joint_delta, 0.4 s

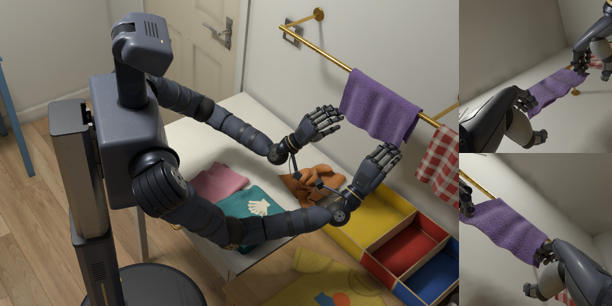R joints 32 -6 13 74 -54 38 57, 735 -165 1153, 93 36 4, -4 -2 100, 52, tips 15 13 125, 21 80 125, 4 81 125, -12 81 122, -27 83 109. L joints 47 16 -70 76 -104 -63 110, 669 15 1141, 97 1 25, 24 30 -92, 51, tips 15 -14 124, 21 -80 126, 4 -80 125, -13 -80 121, -28 -82 109. Torso joints 751. Base. Camera -40 -978 2095, 25 68 -69, 96 -29 6

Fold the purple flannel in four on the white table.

R579477562336606679352501t500499500i500500500m500500500r500500500 L546464470367402412570501t500500500i500500500r500500500l500500500 B500500500
